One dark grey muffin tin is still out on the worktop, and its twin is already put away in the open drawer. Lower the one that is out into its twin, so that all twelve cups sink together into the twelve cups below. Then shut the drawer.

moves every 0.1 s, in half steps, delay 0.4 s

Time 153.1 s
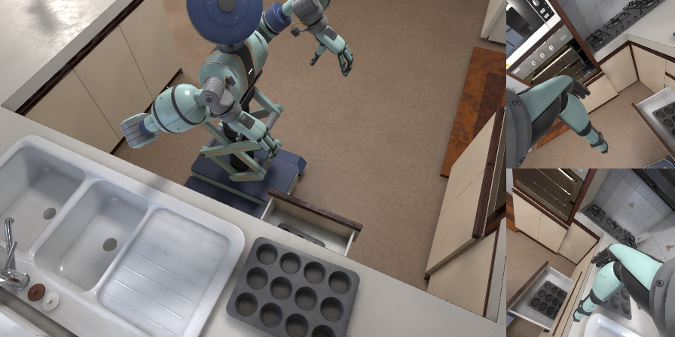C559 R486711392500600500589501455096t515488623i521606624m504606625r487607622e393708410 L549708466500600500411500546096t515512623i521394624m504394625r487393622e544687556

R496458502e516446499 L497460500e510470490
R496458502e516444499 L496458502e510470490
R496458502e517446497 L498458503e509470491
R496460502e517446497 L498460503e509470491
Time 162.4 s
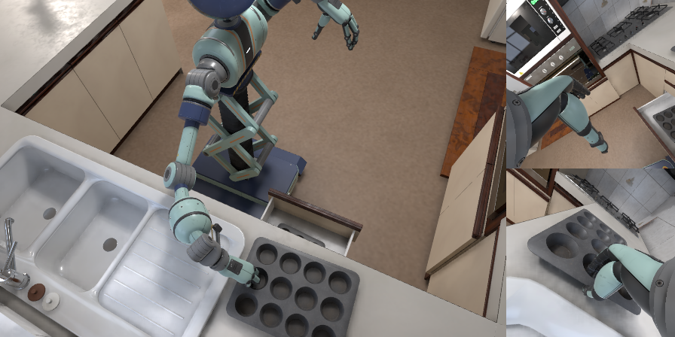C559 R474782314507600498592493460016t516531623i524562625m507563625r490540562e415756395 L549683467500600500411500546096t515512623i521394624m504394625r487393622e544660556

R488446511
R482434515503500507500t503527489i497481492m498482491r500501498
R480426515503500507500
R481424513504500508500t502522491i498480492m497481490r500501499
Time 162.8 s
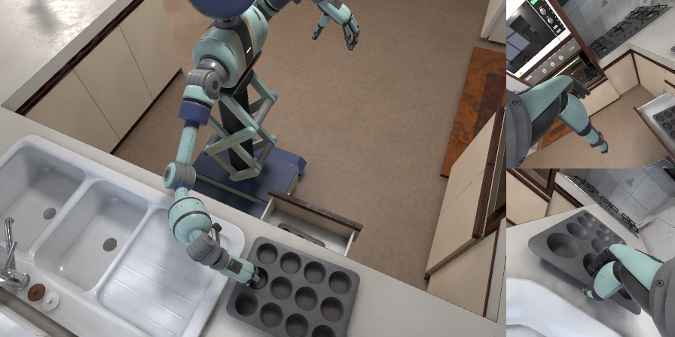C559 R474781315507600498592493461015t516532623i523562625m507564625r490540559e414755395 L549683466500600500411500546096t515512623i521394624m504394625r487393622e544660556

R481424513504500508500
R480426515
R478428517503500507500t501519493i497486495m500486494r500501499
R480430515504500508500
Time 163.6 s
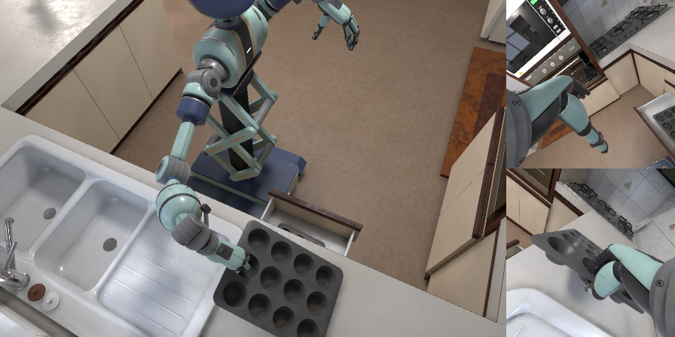C559 R469750317501600500592499461001t516540620i524556624m505557623r490542556e413738390 L549683466500600500411500546096t515512623i521394624m504394625r487393622e544660556

R486422510
R488418511499500502500t501521491
R487416515499502502500
R494416523500506500500m495484490
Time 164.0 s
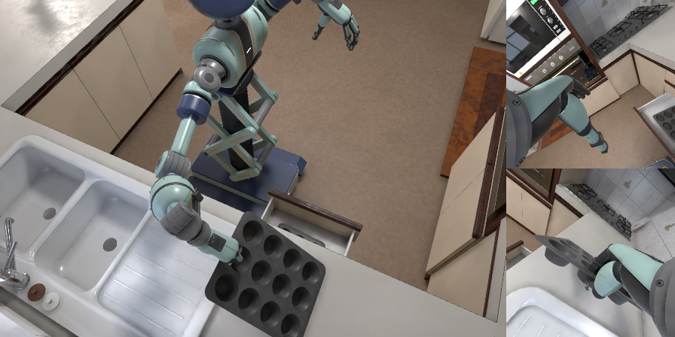C559 R465734318497600502592504460000t516541621i523556624m507557624r490543555e417728388 L549683466500600500411500546096t515512623i521394624m504394625r487393622e544660556

R504424532500512500500
R518440540498518499500t506522490m495482489
R528460547498522496500e510506497
R535478551500526497500t509522490i495487494m496481488e497522500
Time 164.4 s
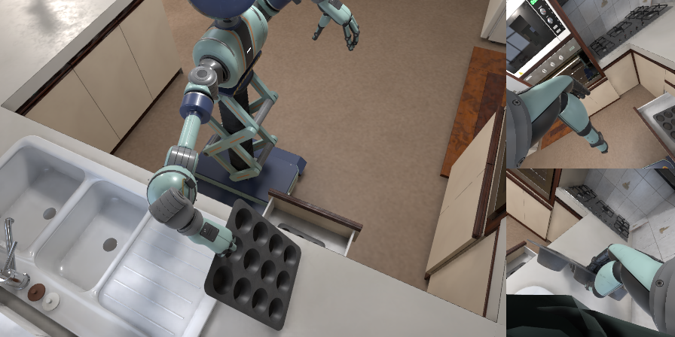C559 R463718319493600503591508460001t514541622i526556624m510557625r490543555e426718386 L549683466500600500411500546096t515512623i521394624m504394625r487393622e544660556

R540488555501530496500t513523490e496522499
R544494558501530496500e500522500
R542494559501530496500i497483492m499484489e506514499
R543494560498530496500e508506499
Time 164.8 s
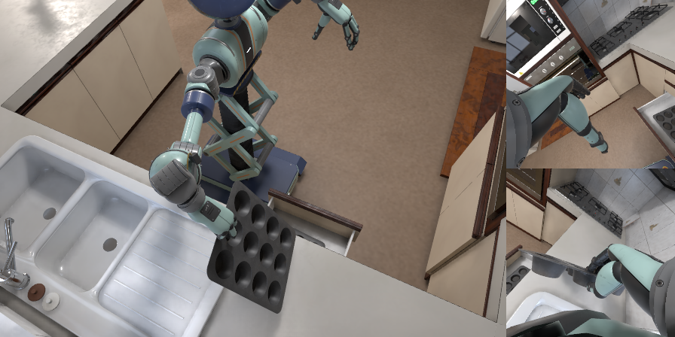C559 R466706327492600504586509449001t509540622i525554624m504558626r490543555e428714387 L549683466500600500411500546096t515512623i521394624m504394625r487393622e544660556

R543492557498530496500e507496500
R541494556500530497500e513486499
R541492556500530497500e512478501
R541494556500530497500e510472503
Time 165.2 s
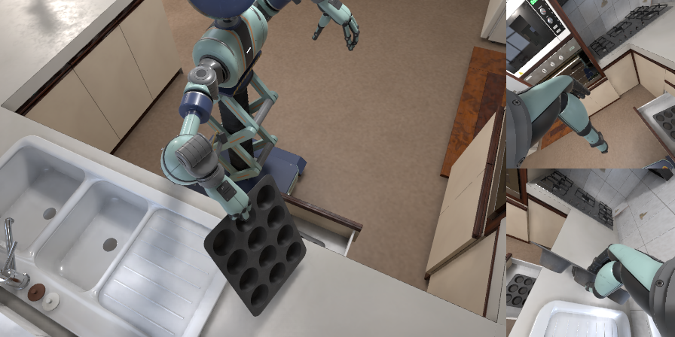C559 R476705338493600506572510431002t513539622i522556624m506556625r490543555e424718387 L549683466500600500411500546096t515512623i521394624m504394625r487393622e544660556

R540494558500530497500e515466503
R543492557500530497500e522460503
R544492558498530496500e525448506
R543492557497530498500e529442508
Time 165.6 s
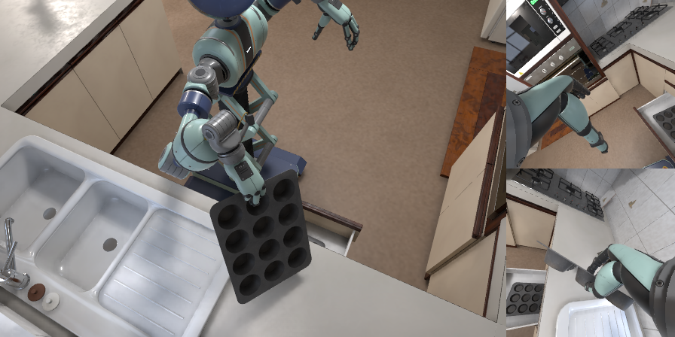C559 R486704350494600507554509417002t514538623i522556624m501555624r490543555e422715387 L549683466500600500411500546096t515512623i521394624m504394625r487393622e544660556

R540492558498530499500t506524489e535440510
R540490558498530499500e541432514
R543492557497532500500e546432518
R541492556497532500500e554432521
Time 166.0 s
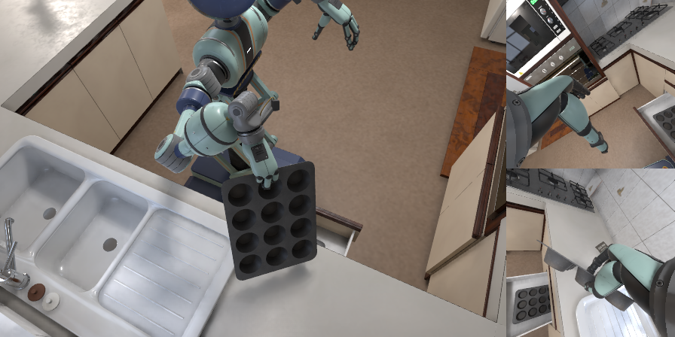C559 R496704362497600509534510407002t514539623i522556624m501555624r490543555e423707388 L549683466500600500411500546096t515512623i521394624m504394625r487393622e544660556

R541490556498530499500e556432525
R541490556498530499500t506523490m504484489e561432531
R540492558497532500500e568434536
R540492558497530500500e574440537
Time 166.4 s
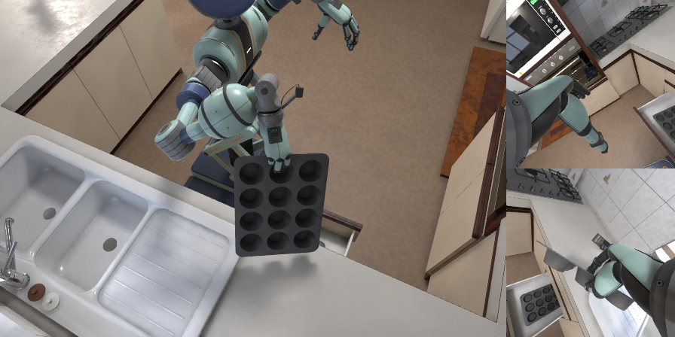C559 R505704374499600509512510401002t514539622i522556624m501555624r490543555e427694391 L549683466500600500411500546096t515512623i521394624m504394625r487393622e544660556

R542492559497530500500e576442541
R541494556499530502500t503523490e581448545
R540498555499530502500e583458546
R537508551497528500500e577464547
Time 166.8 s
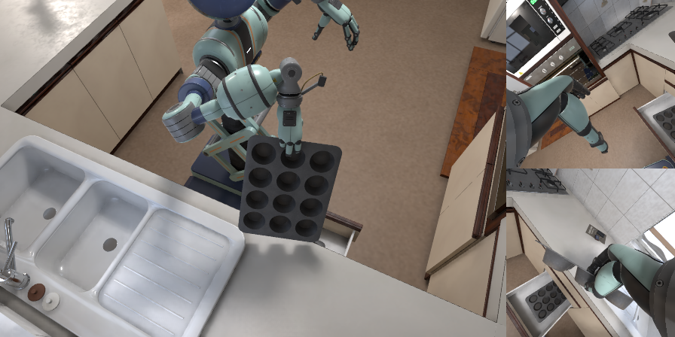C559 R515704386501600510488510401002t515539622i523555624m504556625r490543555e436681397 L549683466500600500411500546096t515512623i521394624m504394625r487393622e544660556

R530522544497526500500e568472543
R521542532499520502500e559492524
R512562518499514502500e551512504
R504578505499508502500e541526490
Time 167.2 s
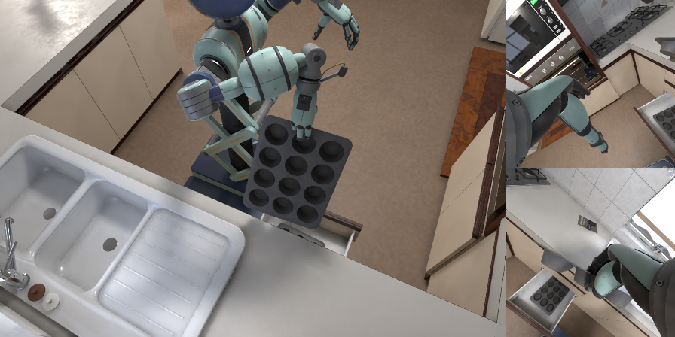C559 R524704398503600509466510406001t515539623i523555624m506556625r490543555e448670406 L549683466500600500411500546096t515512623i521394624m504394625r487393622e544660556

R495584497497504500500e532534483
R491586491e527536480
R490584493e527544475
R490582493499500502500
